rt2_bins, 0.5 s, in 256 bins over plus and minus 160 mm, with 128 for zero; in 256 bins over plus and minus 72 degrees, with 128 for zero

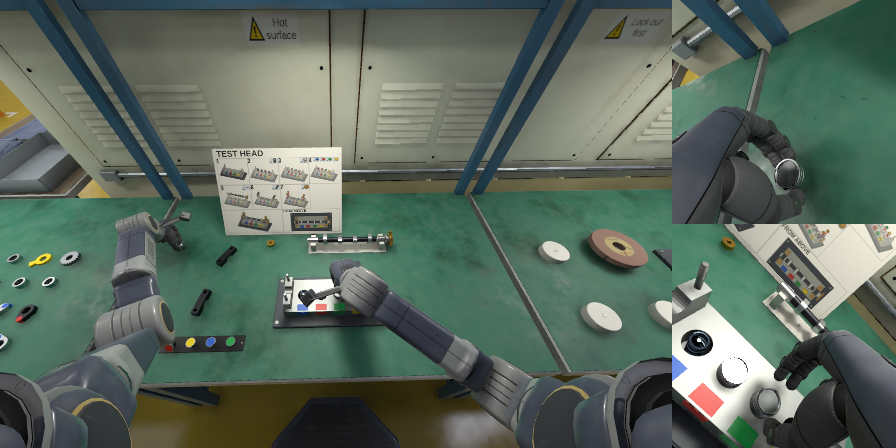R 422 -17 86, 0 0 -100, 98 21 0, 37, tips 13 21 124, 23 73 125, 5 72 125, -10 42 57, -22 41 52. L 627 533 27, 0 0 -100, -86 -50 0, 28, tips 15 -25 124, 23 -68 125, 7 -68 125, -10 -40 66, -22 -39 59. Base. Camera 112 0 710, 66 -1 -75, -2 -100 0

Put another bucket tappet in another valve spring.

0 101 75 175 128 128 158 134 129 128 129 128 128 128 129 128 128 128 128 132 129 127 130 128 128 128 128 128 128 232 131 108 121 127 137 125 127 136 124 128 128 125 129 128 125 128 128 128
